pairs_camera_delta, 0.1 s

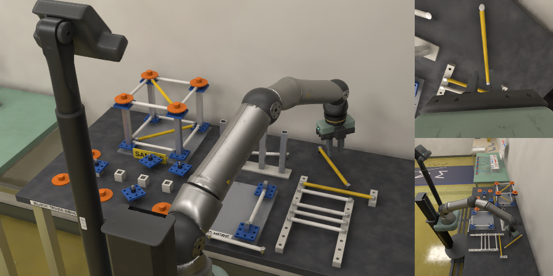R 416 44 1640, 13 82 55, 97 -23 11, 24. Base. Camera 1032, -2 -84 -54

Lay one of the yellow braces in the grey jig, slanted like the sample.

position x=+7 y=+7 z=+10 rotation rx=+0.2 ry=+0.1 rz=-0.6
